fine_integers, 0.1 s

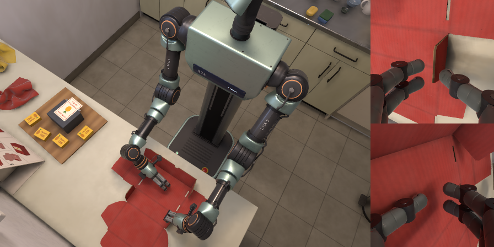R 492 3 25, 3 78 -62, 22 60 77, 18, tips 0 -14 142, 12 20 147, -12 20 147. L 610 123 82, 8 -40 -91, 3 92 -40, 17, tips 0 17 145, 12 -17 146, -12 -17 146. Base. Camera 715 147 1244, -40 -17 -90, -53 84 8
49178,311,2512,-3295,-27490,-13339,1784,0,-1444,14233,1152,2049,14667,-1152,2049,14667,61043,12331,8250,132,29918,-6195,1674,0,1696,14481,1151,-1705,14621,-1152,-1673,14618,0,0,0

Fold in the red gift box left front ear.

48769,287,758,-3214,-27267,-13483,5532,0,-5244,14733,1152,1998,14626,-1151,1998,14626,61164,12131,5990,121,29957,-6195,852,0,1796,14481,1151,-1705,14721,-1151,-1673,14718,-3,-5,-1
